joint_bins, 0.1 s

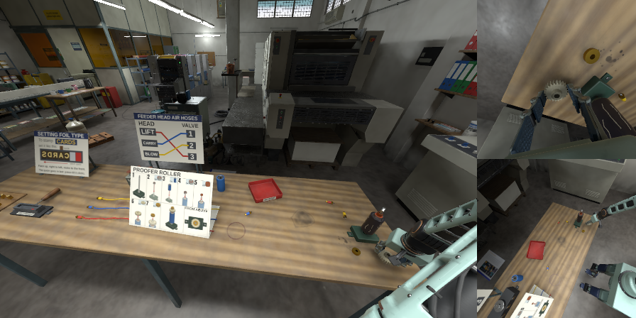R joints 60 42 10 110 -12 9 -2, 389 -425 45, 27 -22 -94, 65 76 1, 53. Torso joints 435. Base. Camera 8 145 730, 82 9 -56, 11 -99 0

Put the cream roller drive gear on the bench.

127 130 127 128 128 126 128 82 128 128 128 128
